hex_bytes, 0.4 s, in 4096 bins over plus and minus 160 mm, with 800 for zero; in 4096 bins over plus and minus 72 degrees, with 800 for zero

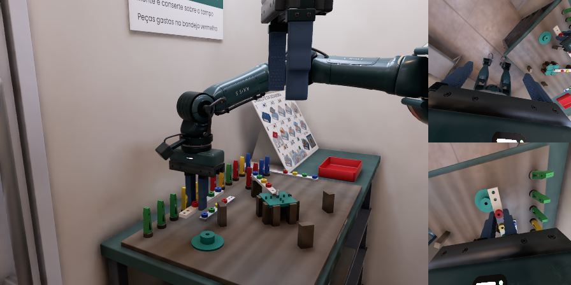R -39 295 683, -1 100 0, -86 -1 50, 17. L 82 25 398, 0 100 0, 1 0 100, 110. Base. Camera 387, 0 23 97, 100 1 0

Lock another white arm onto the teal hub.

68F7247DC8028034A2FFF800800800800800800000800800800
